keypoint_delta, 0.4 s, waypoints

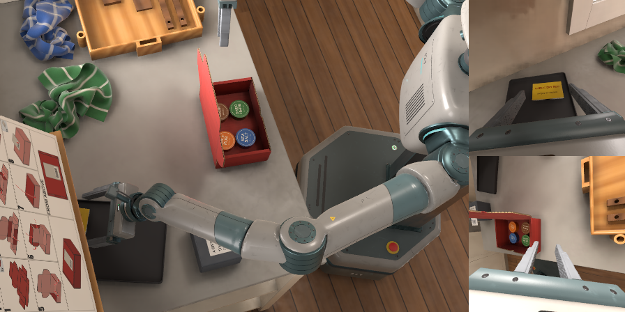R 134 1480 972, 3 88 -47, -6 47 88, 44. L -205 1546 447, -71 71 2, 3 0 100, 115. Base. Camera 1616, 10 92 38, 99 -11 0

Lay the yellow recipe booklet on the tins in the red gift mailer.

R500500500 L468548494506499507493498508 B500500500
